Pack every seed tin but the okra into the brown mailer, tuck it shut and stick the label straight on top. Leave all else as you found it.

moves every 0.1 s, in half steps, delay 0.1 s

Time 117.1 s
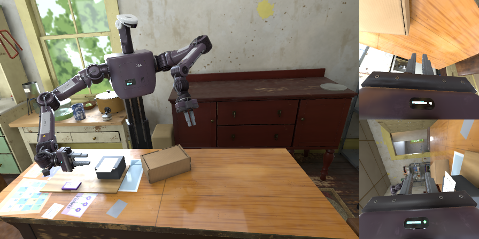C525 R387638459600500491500600500030e316590540 L509626505521585452592500540014e538539598

hold
hold
hold
L501502504
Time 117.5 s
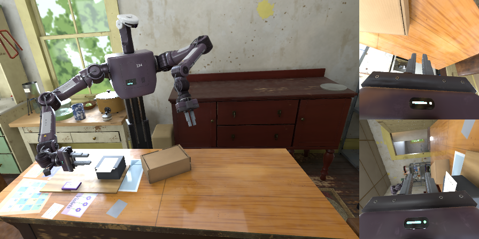C525 R388638459600500491500600500030e317590540 L510626505521585452592500540014e538539598

hold
hold
hold
hold
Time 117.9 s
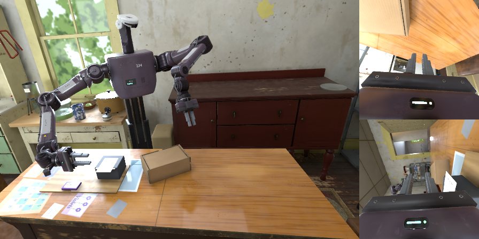C525 R388638459600500491500600500030e317590540 L509626505521585452592500540014e538539598

R510528502
R517558501
R523572502500502500500
R521570503498502501500
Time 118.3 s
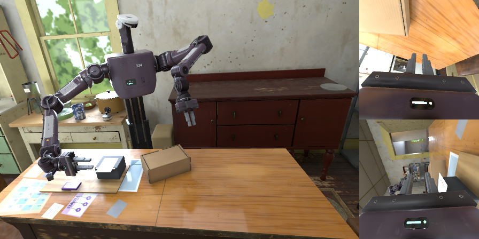C525 R390648458600500491500600500030e322597538 L509626505521585452592500540014e538539598

R521564509
R520552512
R518534521
R516516528
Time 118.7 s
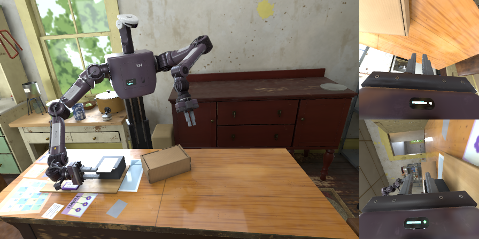C525 R394660459600500491500600500030e328604537 L509626505521585452592500540014e538539598

R516504531
R514498530
R508496522
R505498512
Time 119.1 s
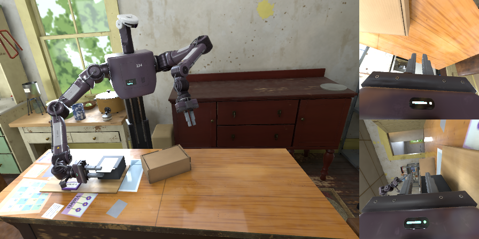C525 R396661465600500490500600500030e325603539 L509626505521585452592500540014e538539598

hold
R504498505500500500470
hold
hold
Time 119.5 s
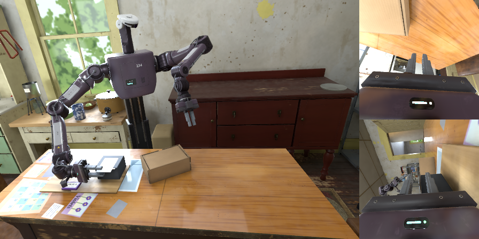C525 R396662466600500490500600500030e325603539 L509626505521585452592500540014e538539598

hold
hold
hold
hold
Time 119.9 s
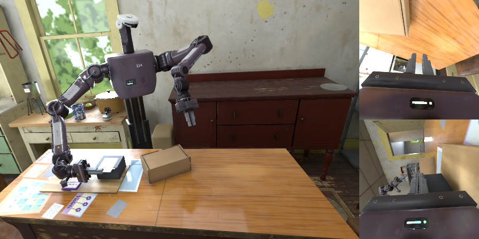C525 R396661466600500490500600500000e325603539 L509626505521585452592500540014e538539598

hold
R505480506484500500500
R505462512470500502500
R506454513464500504500
R506452513464500504500
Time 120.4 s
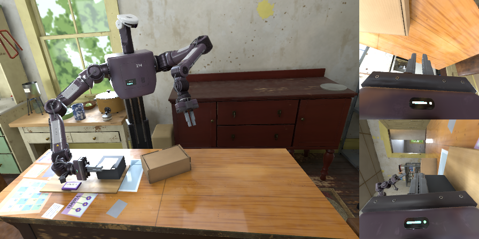C525 R397656467599500490498598483000e321598540 L509626505521585452592500540014e538539598

R503448510467500504500
R505446509470498502500
R507436502480498501500
R514432501493502501500
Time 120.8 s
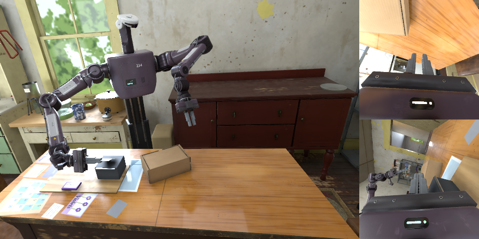C525 R397644468600500490496593463000e316589540 L509626505521585452592500540014e538539598

R538446507500514500500e485470504
R564470517500528500500
R582486523499536498500
R590498529502540499500
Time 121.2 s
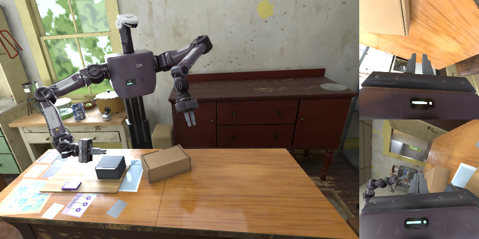C525 R409636471596500473489592463000e312583542 L509626505521585452592500540014e538539598

R593500529502542499500
R590502526500542500500
R590502526500542500500
R590502529500542500500
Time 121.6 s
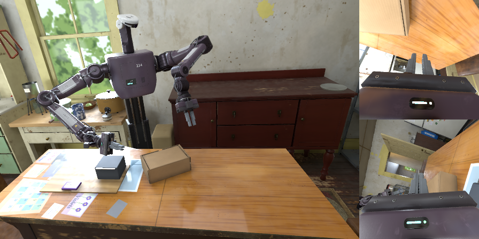C525 R428636476583500444479593469000e317592540 L509626505521585452592500540014e538539598

R588502530500542500500
R588502530497542500500
R588500530497542500500e599598500
R588502530500542500500e618596510
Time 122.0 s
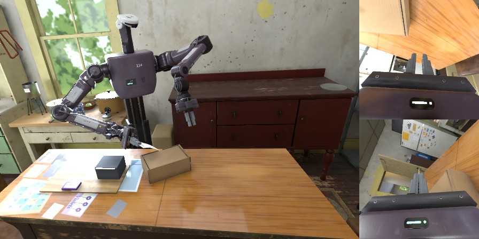C525 R445636481565499424472593475000e330608539 L509626505521585452592500540014e538539598

R587502532500542500500e634590526
R580504530500540500500e636572537
R549502521500526500500
hold
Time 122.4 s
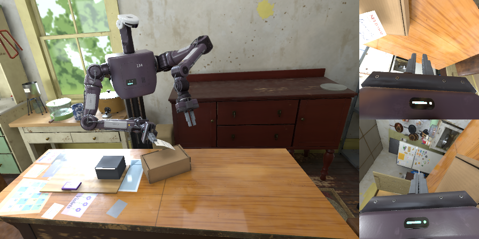C525 R463636487541500409466593485000e362629545 L510626505521585452592500540014e538539598

hold
hold
hold
hold
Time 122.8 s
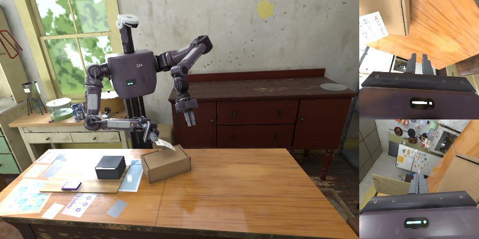C525 R462636487539500408466593486000e366631546 L509626505521585452592500540014e538539597

R510500505
hold
hold
hold
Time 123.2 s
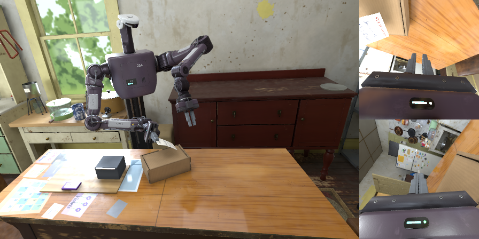C525 R463636488539500408466593485000e367631546 L510626505521585452592500540014e538539598

R501532504e477506517 L486522496514500507500
R502560506498500501500e479512528 L472546492529500512500
R500562503497500503500 L465556490533500514500
R496548498497500505500 L465552490533500514500
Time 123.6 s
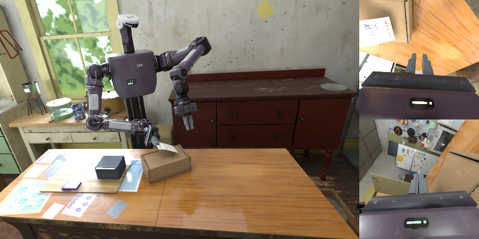C525 R463644488539500408465592485000e367633550 L505632504516592464592500540014e535540591

R490542498495500512500 L467552491533500514500
R487536498493500519500 L467550491533500514500
R490532501489500525500 L465548493533500514500
R496526501489500527500 L461548491530500514500
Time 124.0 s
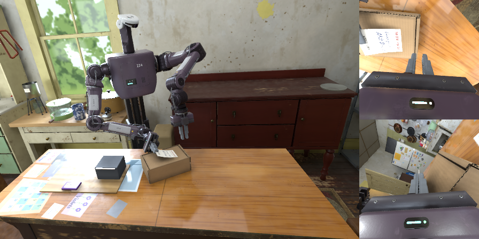C525 R460653487539500408453586480000e366633552 L496645500504600492592500540014e522547573

R498516501493500519500 L445548481518500509500
L427544472
L437542478
L457540486
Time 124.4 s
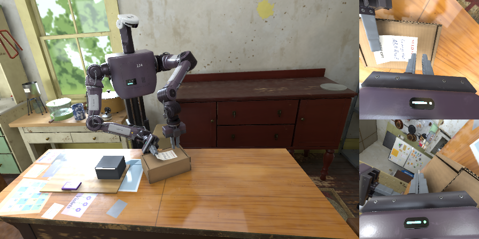C525 R460655487539500408446581477000e366633552 L482655495500600500592500540014e509556562

L479540494
R505502503498500501514 L493538501
L500524503
R503502503
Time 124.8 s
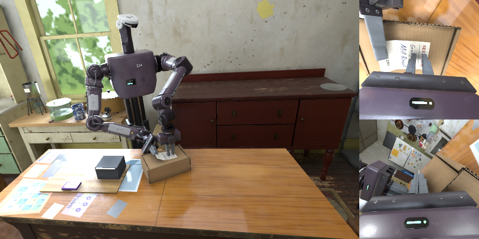C525 R460655487539499408445580476000e367633552 L479661493500600500592500540014e505560560

hold
hold
hold
R498500501
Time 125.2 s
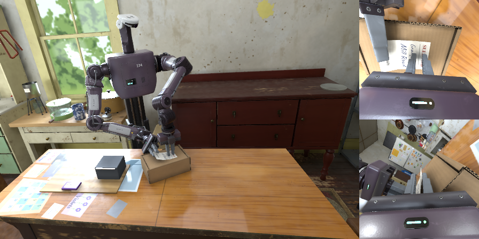C525 R460655487539499408446580476014e367633552 L479661493500600500592500540014e505561560

R487496498500500497500
R474490491502500493500
R460488484505500490500
R454486486505500488500 L502504506
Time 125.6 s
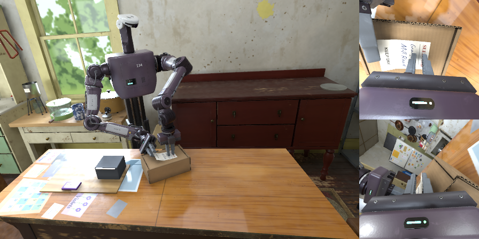C525 R456653485539499408448583477014e363633551 L479661493500600500592500540014e505561560

R462480514 L498490504
R471472543500500497540e440494519 L489476499
R471468546500500500540e439496530 L474480493
R462466532499502498540e434488524 L461496491
